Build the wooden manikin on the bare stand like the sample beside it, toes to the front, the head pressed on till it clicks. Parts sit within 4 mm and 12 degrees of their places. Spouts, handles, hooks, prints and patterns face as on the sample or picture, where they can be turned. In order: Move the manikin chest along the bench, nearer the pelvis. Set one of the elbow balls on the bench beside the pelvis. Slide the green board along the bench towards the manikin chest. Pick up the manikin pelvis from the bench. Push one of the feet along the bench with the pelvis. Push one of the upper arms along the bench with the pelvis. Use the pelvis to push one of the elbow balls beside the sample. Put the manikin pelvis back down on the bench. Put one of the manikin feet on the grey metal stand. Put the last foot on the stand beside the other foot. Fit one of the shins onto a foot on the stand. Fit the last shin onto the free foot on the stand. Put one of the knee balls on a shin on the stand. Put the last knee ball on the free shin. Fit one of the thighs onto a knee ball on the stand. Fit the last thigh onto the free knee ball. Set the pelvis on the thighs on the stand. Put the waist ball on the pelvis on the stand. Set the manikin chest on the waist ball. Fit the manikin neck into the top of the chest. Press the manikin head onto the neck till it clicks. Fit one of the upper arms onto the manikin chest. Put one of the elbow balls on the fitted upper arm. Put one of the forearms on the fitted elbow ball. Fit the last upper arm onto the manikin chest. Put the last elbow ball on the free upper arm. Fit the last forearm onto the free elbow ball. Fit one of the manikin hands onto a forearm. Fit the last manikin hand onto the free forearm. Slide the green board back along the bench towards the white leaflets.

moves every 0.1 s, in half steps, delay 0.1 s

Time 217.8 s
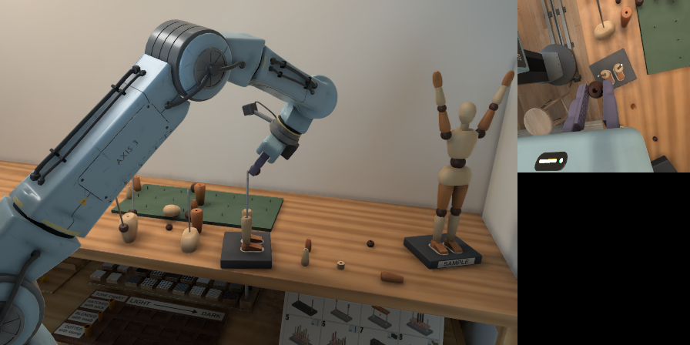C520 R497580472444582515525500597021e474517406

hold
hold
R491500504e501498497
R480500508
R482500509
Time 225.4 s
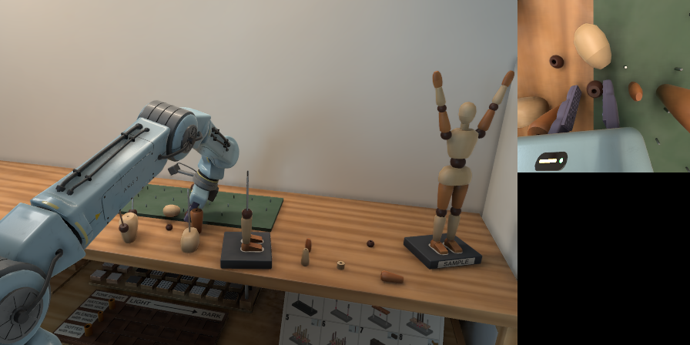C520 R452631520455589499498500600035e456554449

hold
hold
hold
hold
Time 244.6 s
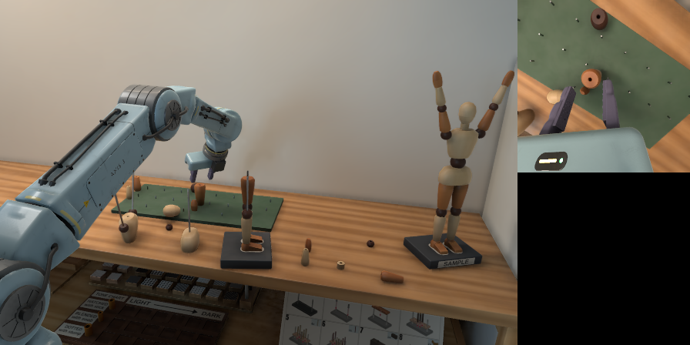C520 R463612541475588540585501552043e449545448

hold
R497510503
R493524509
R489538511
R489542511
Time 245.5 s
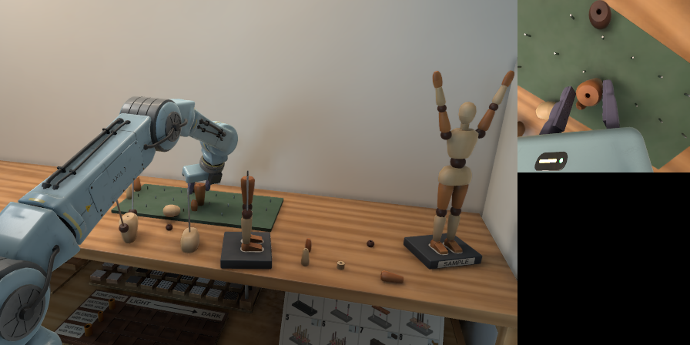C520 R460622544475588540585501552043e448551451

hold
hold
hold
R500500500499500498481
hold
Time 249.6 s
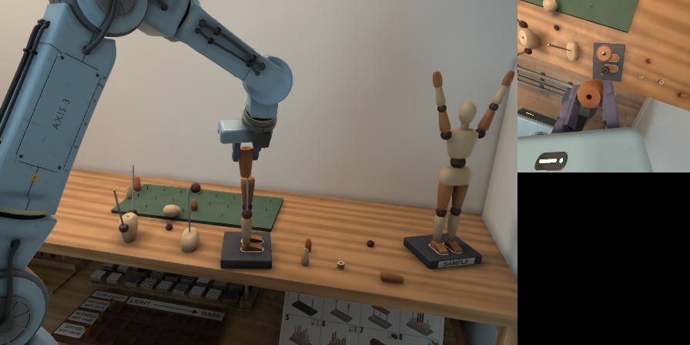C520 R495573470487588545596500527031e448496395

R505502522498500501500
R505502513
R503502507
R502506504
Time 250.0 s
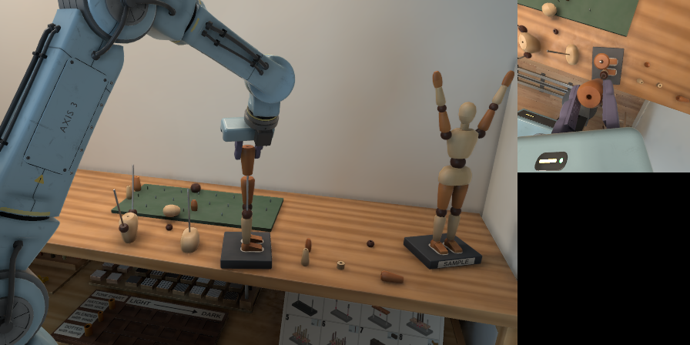C520 R496573474486589544596501527031e450498398

R500508500
R498510501
R500510500
R500510500
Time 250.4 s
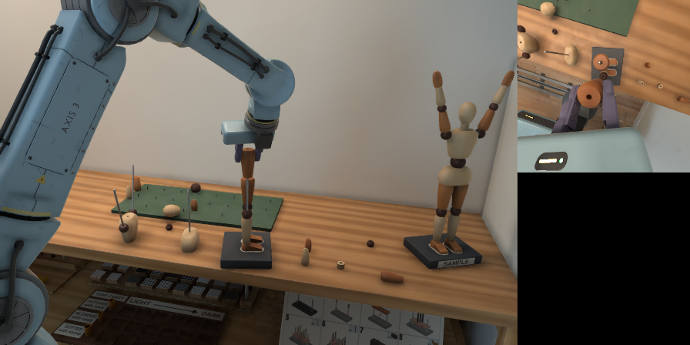C520 R496575474486589544596501527031e451499398

R500506500
hold
hold
R500512500
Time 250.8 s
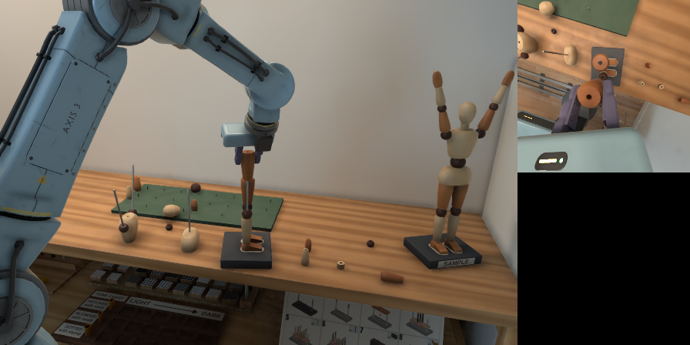C520 R496576474486589545596501527031e451499399

R500526500
R500546500
R500560500
R502560499
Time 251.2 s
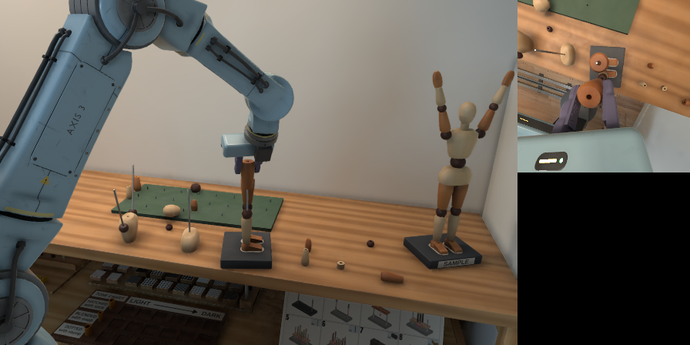C520 R496583474486589544596501527031e453500400

R500550500
R500536500
R500522500
R500512500
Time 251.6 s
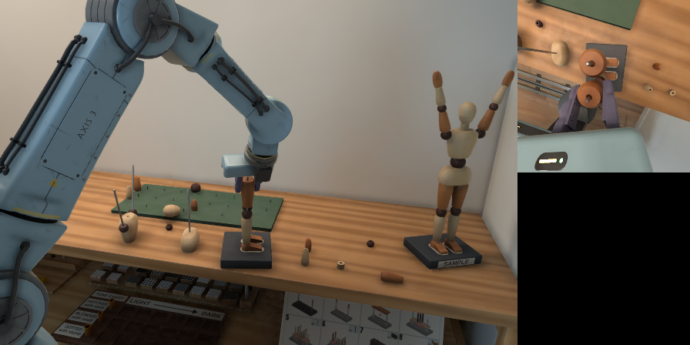C520 R496593474486588545596501527031e456503403

R500508500
R500504500
hold
hold
R500500500499500498522
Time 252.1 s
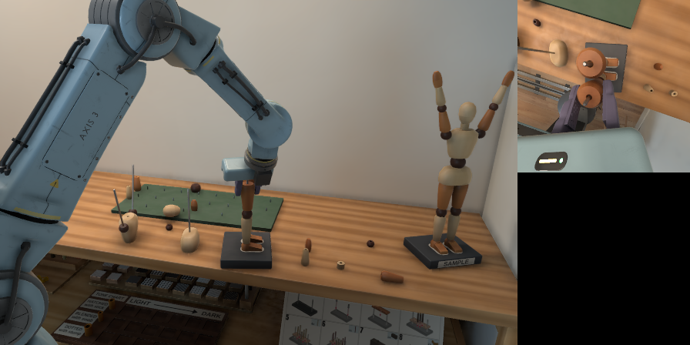C520 R496594474486588545596501527031e457504403

hold
hold
hold
hold
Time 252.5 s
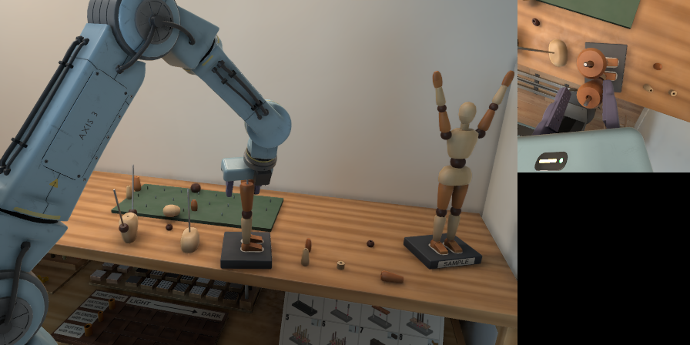C520 R496594474487589544596500527053e457504404

hold
R502494499
R503480501
R500468496
R496462484
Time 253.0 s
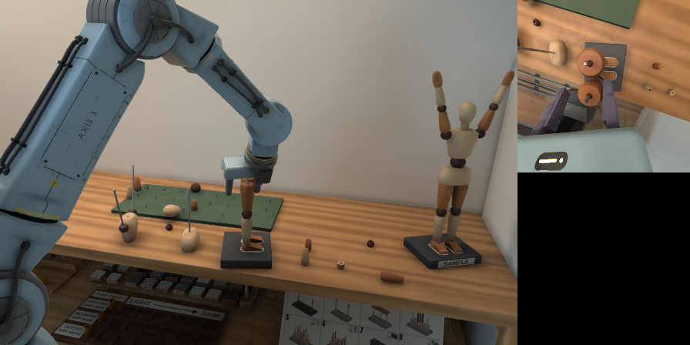C520 R497593474487589544596500527053e456503403

R486466465
R469476439
R452486420
R446496412
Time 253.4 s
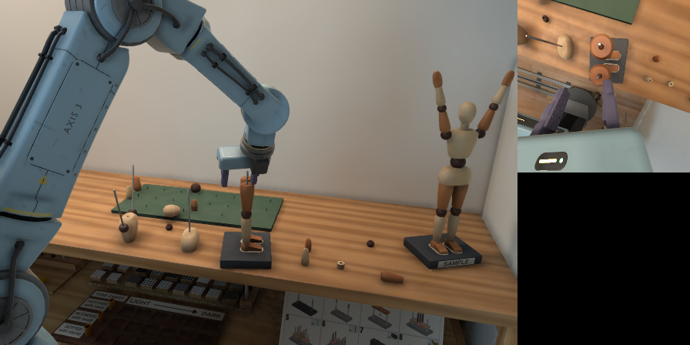C520 R493586466487589544596500527053e451498396

R438510417
R432520431501502502500
R433532454501504502500
R440540481503508501500
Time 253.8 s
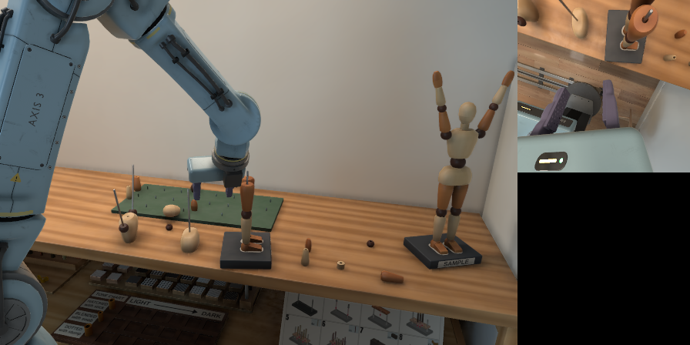C520 R480588449487588545596500527053e441491384

R450548516505510502500
R458550541505514502500
R469550556505516502500
R478544561507514501500e538522540
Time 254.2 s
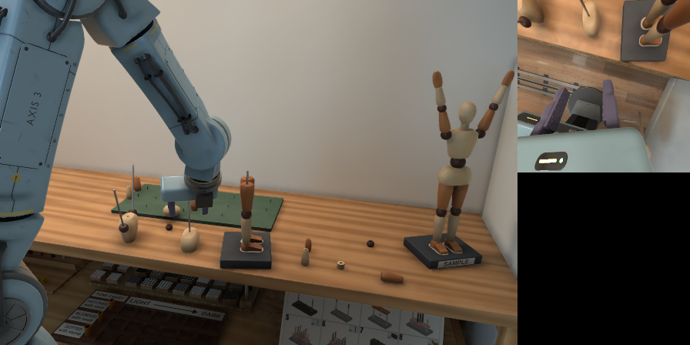C520 R469597451490587549598500519053e441491386

R486538560507512501500e541524537
R491534556506512500500
R494528552506510500500
R496524549506510500500
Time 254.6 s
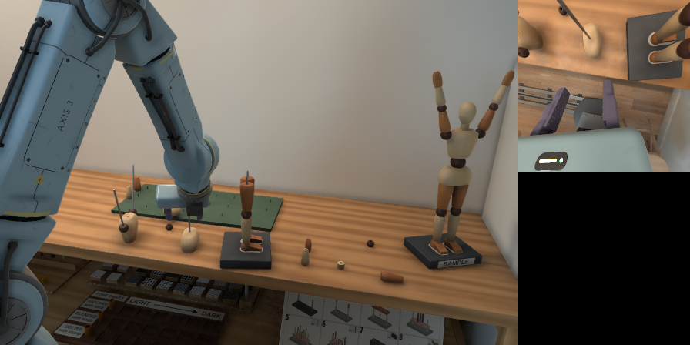C520 R465606463495584553600500509053e448496395

R497526551506510500500
R498532557504510500500
R499536555504508500500
R499536546504506500500
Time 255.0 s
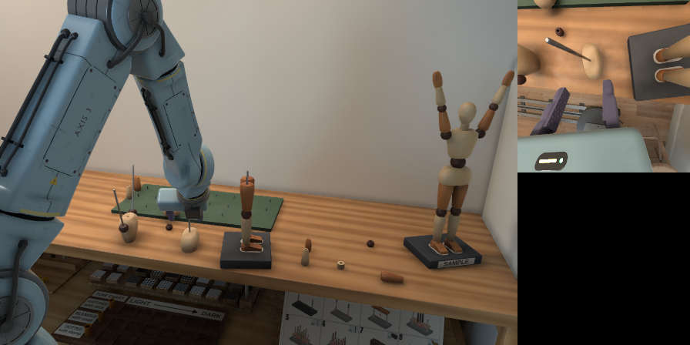C520 R465612475499582557600500502053e451502405

R500532530
R502526514
R502518504
R500512500
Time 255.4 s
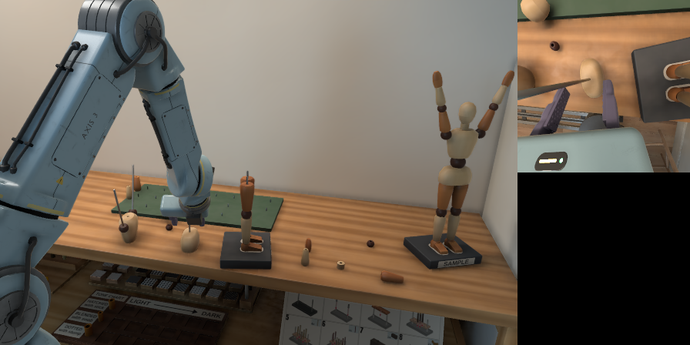C520 R465619482500581558600501499053e449507416

R499506498
hold
hold
hold
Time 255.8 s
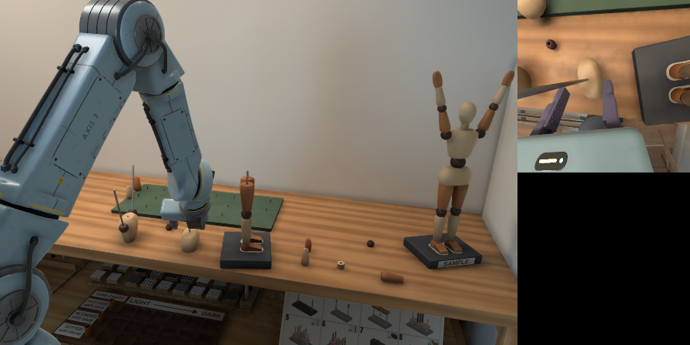C520 R465621482500581558600501499053e448508417

R499512507
R498528512
R497542514
R497546514
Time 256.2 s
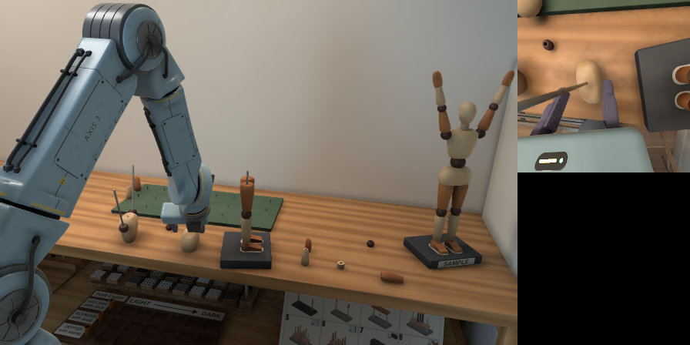C520 R464625483500581558600501499053e448510420

R496540510
R495528504
R496514500
R494508500
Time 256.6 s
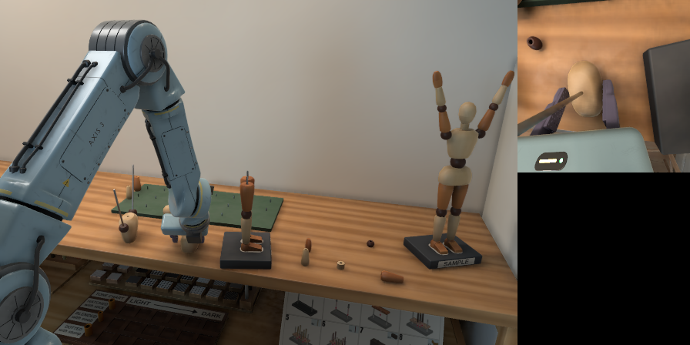C520 R463632485500581558600501499053e447516428

R498504501
hold
hold
hold
R500500500500500500484
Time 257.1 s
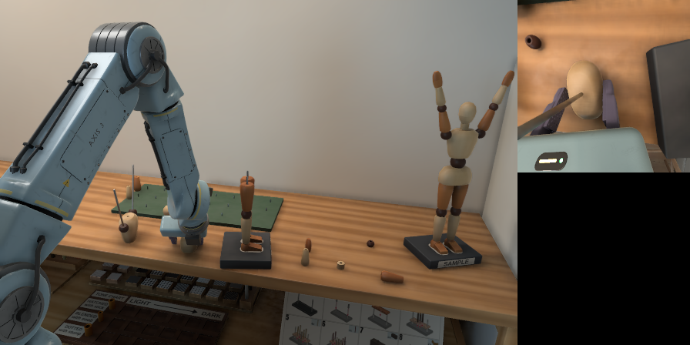C520 R463633485500581558600501499053e446517429

hold
hold
hold
hold
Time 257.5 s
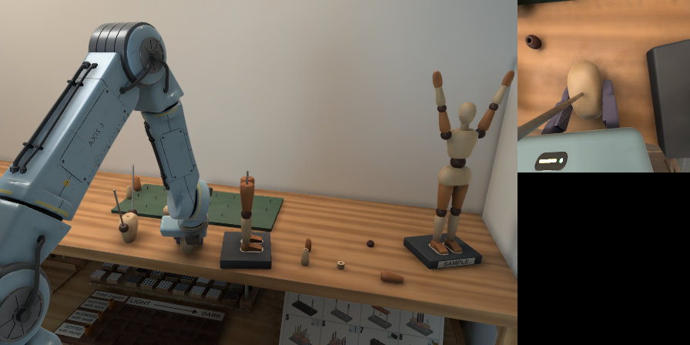C520 R463633485500581558600501499041e446517429

hold
R500492500500500500494
R500478500
R500458489e506468461
R503438475e509452438
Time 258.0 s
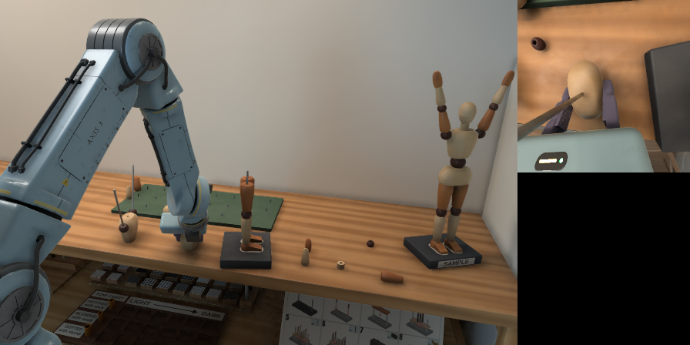C520 R463630485500581558600501499041e446516428

R507422458e510440418
R511414448e513438401
R515420448
R517432456
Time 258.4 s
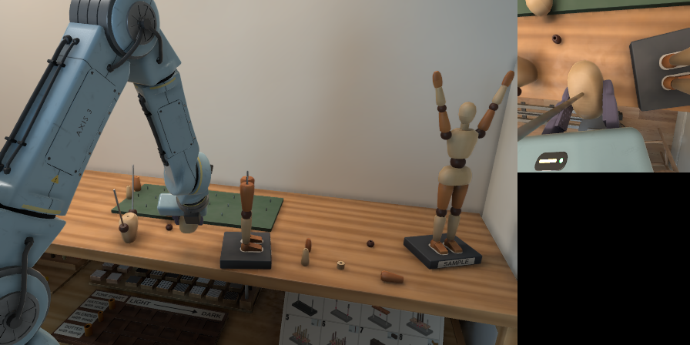C520 R465613476500581558600500499041e448504411

R517446467
R517454473
R518456480500498500500e483480464
R521454483e464478476
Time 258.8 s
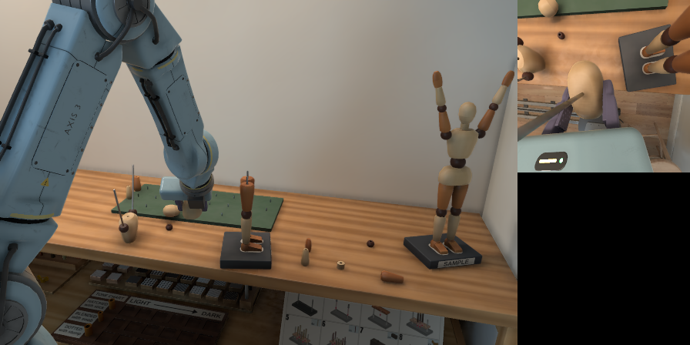C520 R468602469500581558600500500041e450497394

R525444483
R535436486
R547428494
R561422505498498501500
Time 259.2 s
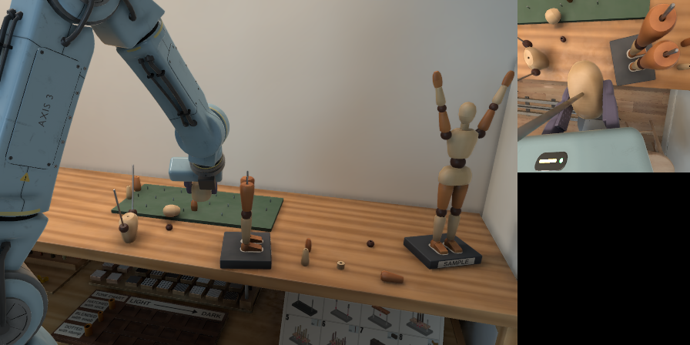C520 R475589465500581558600500500041e442492389

R569428519
R568444535
R555472538
R536502530
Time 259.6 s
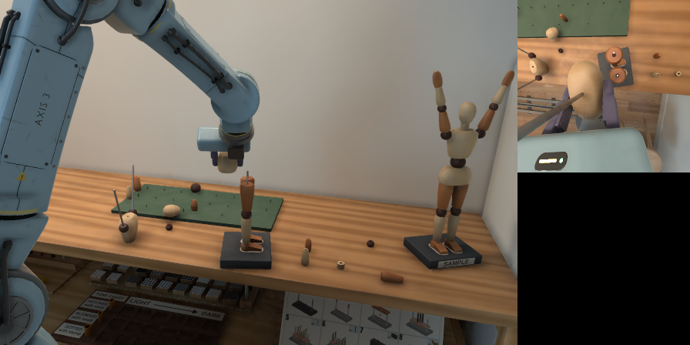C520 R489575470499582557600501501041e442492389

R521518519
R510522509
R503518501
R500514500
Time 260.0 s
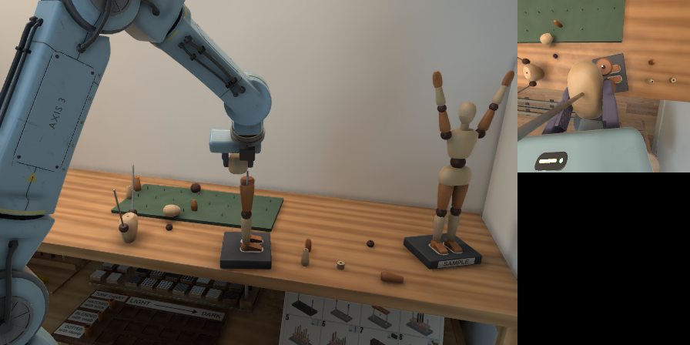C520 R493579474499582557600501501041e446495394

hold
hold
R499500498
hold
hold
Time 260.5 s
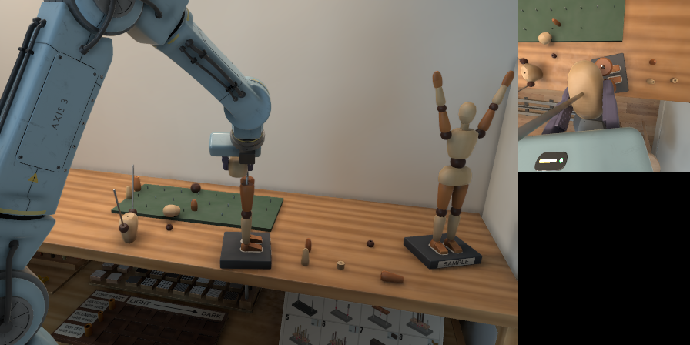C520 R493580474499582557600501501041e447496394

hold
R512498508
R524500516
R523502514502498499500
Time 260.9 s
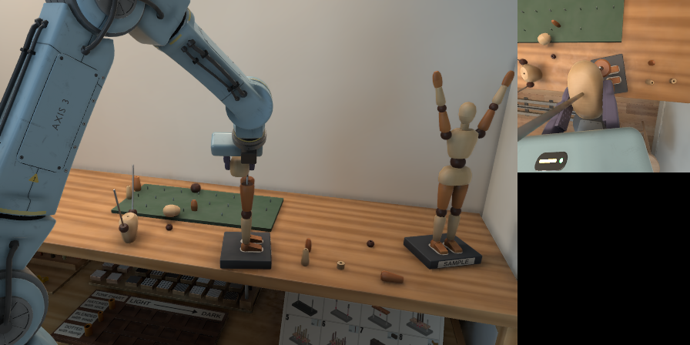C520 R494580475499582558600501501041e448496395

R516504508
R509502505
R504504505
R501506502
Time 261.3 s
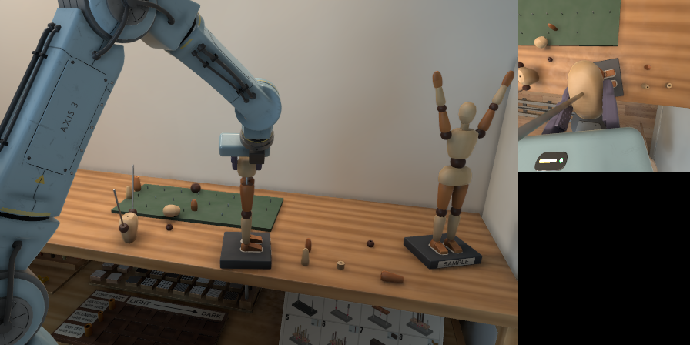C520 R498581477499581558600500502041e450498397

R502510499
R499512498
R499512498
hold
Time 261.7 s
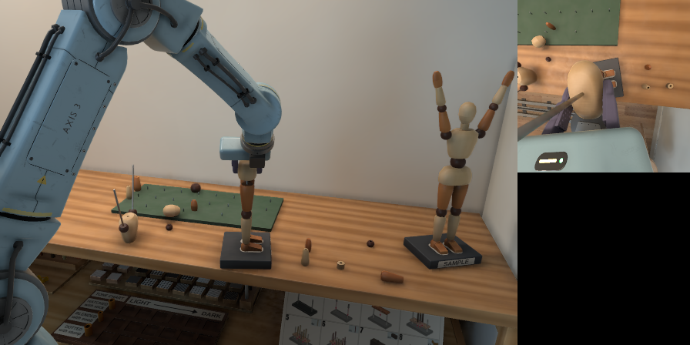C520 R498583477499581558600500502041e451498398

hold
hold
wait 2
R500506500
R500512500
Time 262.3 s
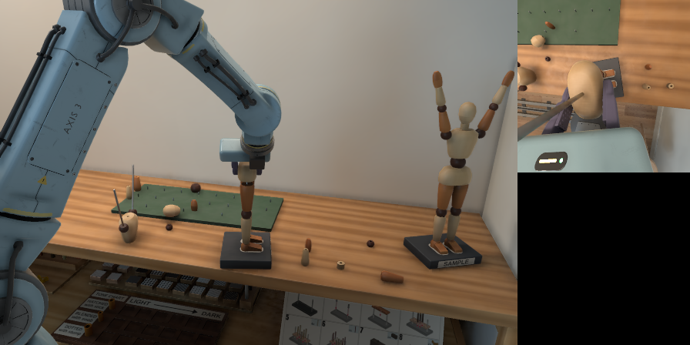C520 R498584477499581558600500502041e452499398

R500514500
R500508500
R500504500
hold
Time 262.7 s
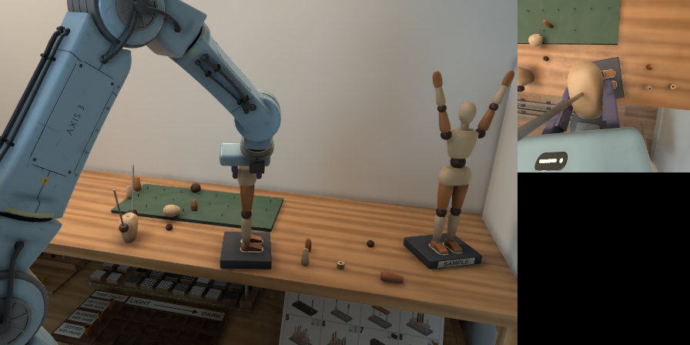C520 R498586477499581558600500502041e453499398

hold
hold
R500500500500500500511
hold
hold
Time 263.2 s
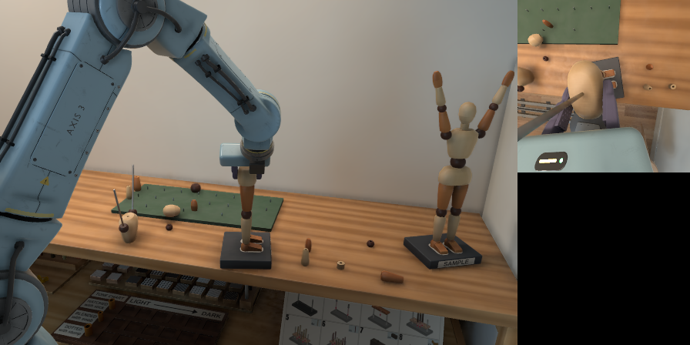C520 R498586477499581558600500502044e453499398

hold
R502494495
R505482487
R501462476
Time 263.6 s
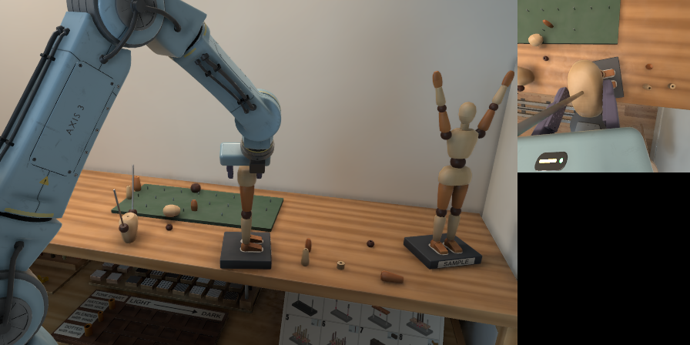C520 R498585476499581558600500502052e453499398

R492442464
R474434468
R455440486501500502500
R440454516503500501500
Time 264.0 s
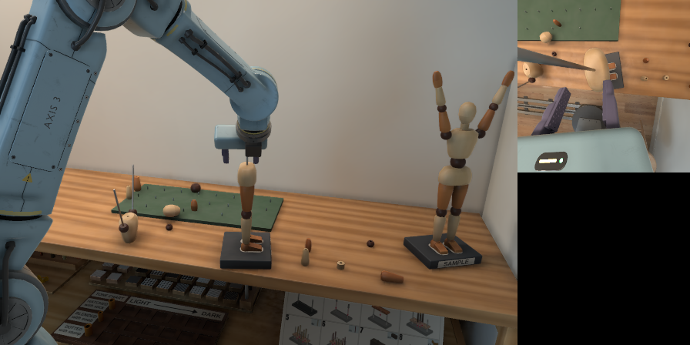C520 R495573470499581558600500502052e446494391

R430472544
R429492570503500501500
R433508588504500500500e495510535
R440522596506500500500
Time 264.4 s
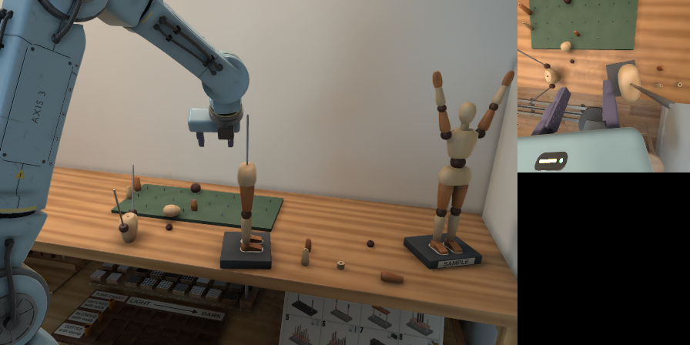C520 R480568481498580560600501502052e438492391

R450530599506500500500
R457536600506500500500
R461542600506500500500
R466546601506500500500
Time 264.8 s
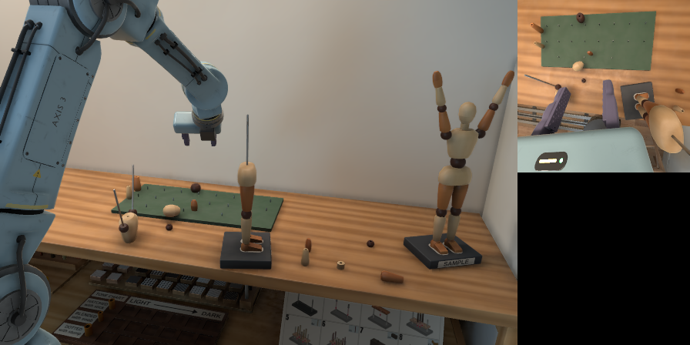C520 R469575502498577563600501502052e439497403

R470548601506498500500
R474550599506498500500
R476554599506500500500
R478558598
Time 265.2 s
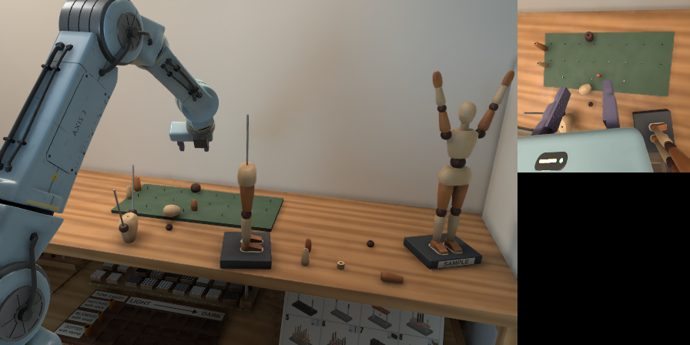C520 R462585524498575566600501503052e440508421

R481560596506500500500
R483562596506500500500
R485566595506500500500
R487574590
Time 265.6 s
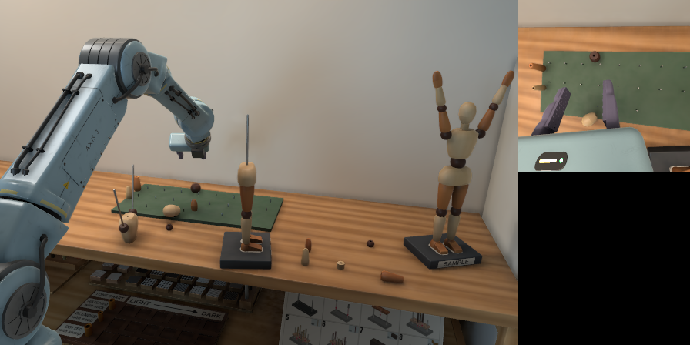C520 R458598545498572569600501502052e438524438

R492576581504500500500
R493574568
R498566546
R501552523
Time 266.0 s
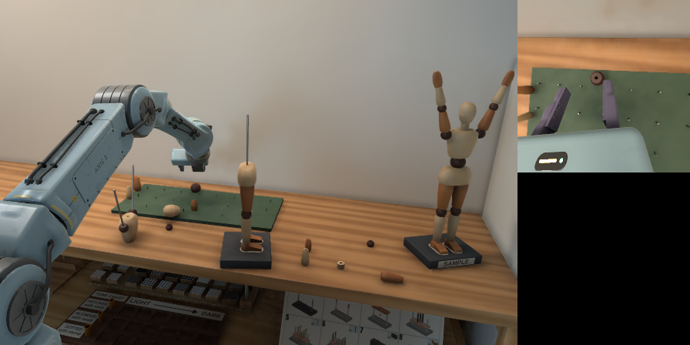C520 R456614561498571570600501502052e436546452

R504538509
R503524503
R500514500
R500508500
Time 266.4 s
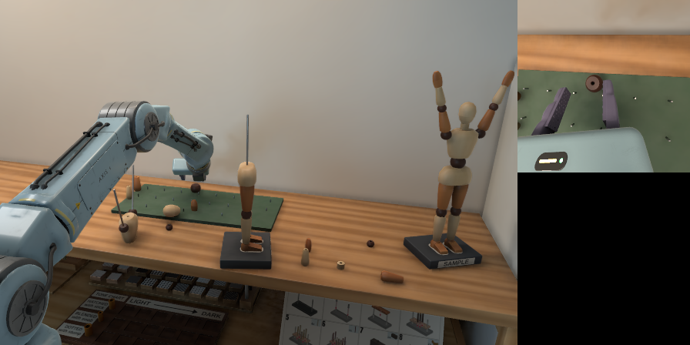C520 R456621563498571571600501502052e436554455

hold
hold
hold
R500510504500500500492
R499520509
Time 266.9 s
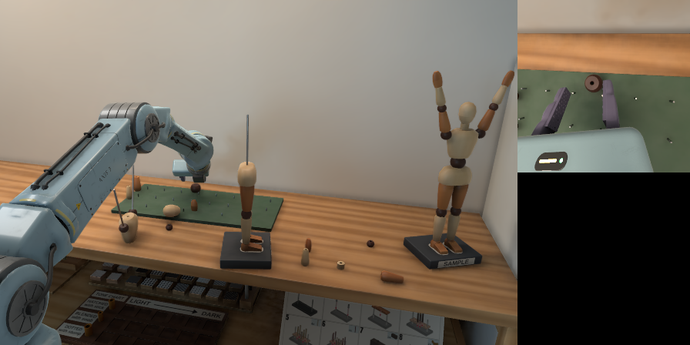C520 R456622563498571571600501502052e436555455

R497530514
R496534512
R495530509
R495520504
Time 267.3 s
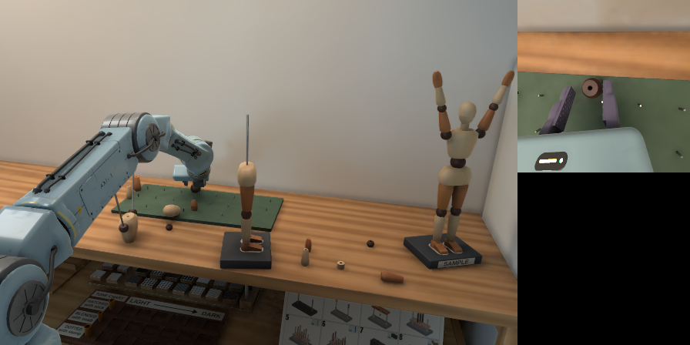C520 R456627566498571571600501502044e436561457

R496512502
R496508500
hold
R498498501
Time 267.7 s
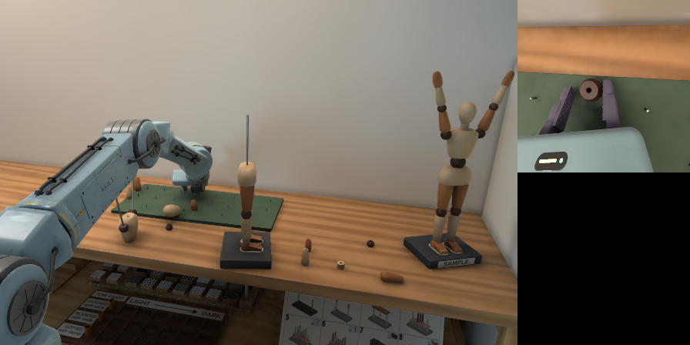C520 R455631566498571571600501502044e436564458

hold
hold
R500500500502498499483
hold
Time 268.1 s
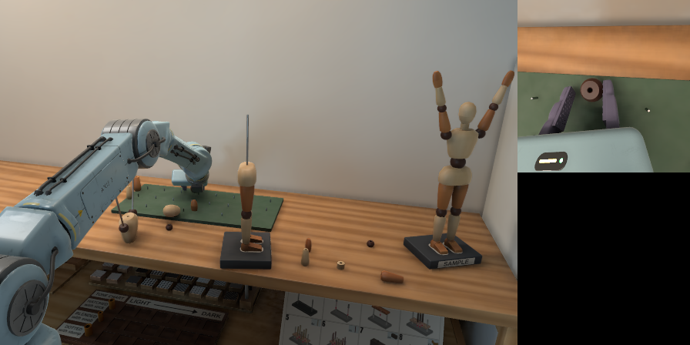C520 R455630567498571571600501502044e435564458

R502500499500500500500
hold
hold
hold
R500498500500500500495
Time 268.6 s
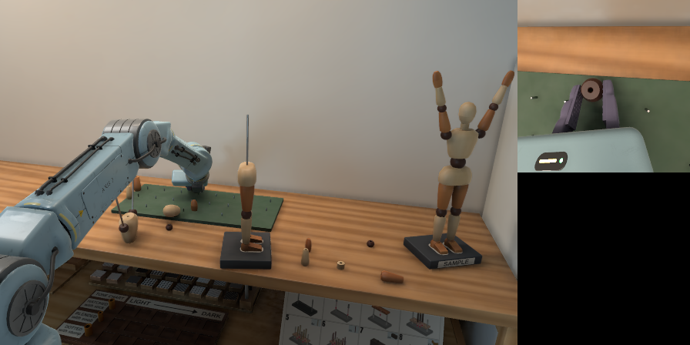C520 R455630566498570571600501502031e436563458

R500486500
R501466497
R503442492e505456487
R508424484500496500500e511438478
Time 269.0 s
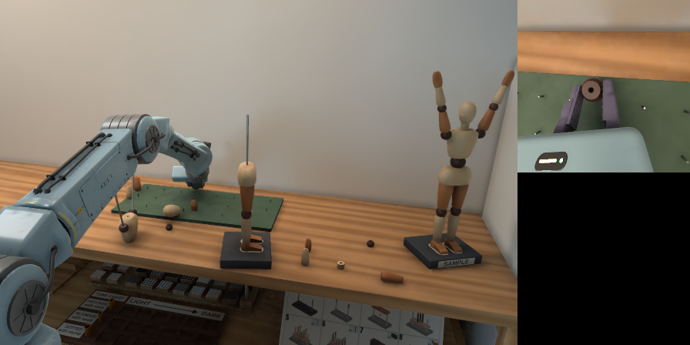C520 R455626566498570571600501502029e436561457

R516408470500492500500e519420468
R518402456498486501500e528412458
R525404446498480501500
R528410441500476500500
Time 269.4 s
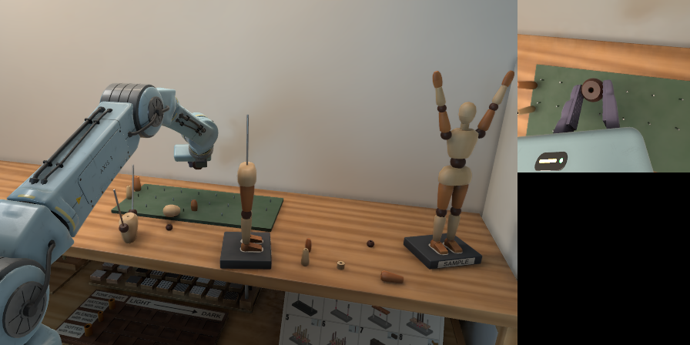C520 R458606558492570571599501510029e440545451

R529414438500474500500
R529416434498472501500
R532418431498470501500
R534418430500470500500
